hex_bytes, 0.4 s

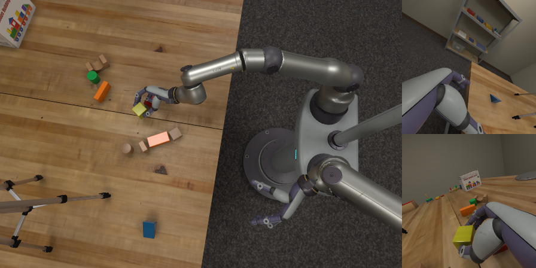R -250 977 353, -65 57 -50, -62 -2 78, 40, tips 17 23 137, 25 79 138, 6 80 138, -11 27 73. L 166 823 -12, -89 43 13, -4 -37 93, 106, tips 17 12 136, 28 -115 137, 6 -116 138, -18 -116 134. Camera 1056, -1 97 25, 100 1 0

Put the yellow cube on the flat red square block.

65595D6316607F8913C2F8008008008008008008008008008008077F1800801800800800800000800800800800800800800800800800800800
